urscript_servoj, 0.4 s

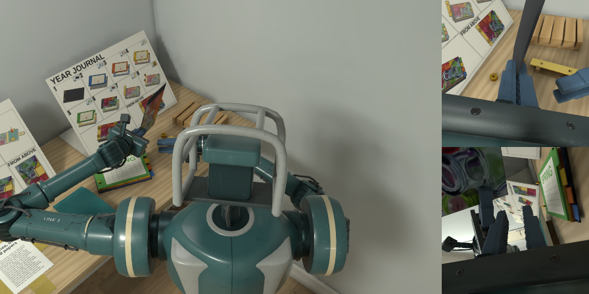R joints 55 6 -60 78 -67 34 31, 489 204 97, 4 100 -6, -4 -5 -100, 21. L joints 67 81 -68 130 -143 40 39, 514 268 138, 89 -26 -38, -37 -89 -28, 2. Torso joints 249. Base. Camera -556 30 1071, 73 -1 -68, -1 -100 0
servoj([0.9570, 0.1036, -1.0481, 1.3577, -1.1675, 0.6002, 0.5395]) # right
rq_move(207) # right
servoj([1.1773, 1.4128, -1.1789, 2.2706, -2.4948, 0.6975, 0.6795]) # left
rq_move(251) # left
set_torso([0.249])
set_base([0.000, 0.000, 0.0000])

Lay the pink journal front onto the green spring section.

servoj([0.9390, 0.1136, -0.9734, 1.3433, -1.0997, 0.5804, 0.5781]) # right
rq_move(186) # right
servoj([1.1959, 1.3584, -1.1580, 2.2733, -2.5695, 0.7869, 1.1514]) # left
rq_move(255) # left
set_base([0.000, 0.000, 0.0001])
